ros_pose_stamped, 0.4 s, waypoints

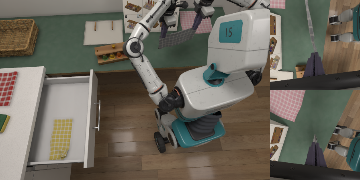R 445 -104 250, 0 0 -100, -100 0 0, 2. L 443 107 248, 0 0 -100, -100 -1 0, 2. Base. Camera -174 457 1002, 39 -10 -92, -29 -96 -2
right_pose: {position: {x: 0.4452, y: -0.1037, z: 0.2498}, orientation: {x: -0.708, y: 0.706, z: 0.000, w: 0.002}}
right_gripper: {position: 0.0024}
left_pose: {position: {x: 0.4434, y: 0.1066, z: 0.2484}, orientation: {x: 0.710, y: -0.704, z: -0.001, w: 0.000}}
left_gripper: {position: 0.0024}
base: {forward: 0.0000, left: 0.0000, turn_left: 0.000}

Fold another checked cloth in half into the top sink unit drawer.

right_pose: {position: {x: 0.4447, y: -0.1031, z: 0.2496}, orientation: {x: -0.706, y: 0.709, z: -0.001, w: 0.001}}
right_gripper: {position: 0.0000}
left_pose: {position: {x: 0.4444, y: 0.1060, z: 0.2481}, orientation: {x: 0.707, y: -0.707, z: -0.002, w: 0.000}}
left_gripper: {position: 0.0000}
base: {forward: 0.0195, left: 0.0018, turn_left: 0.213}
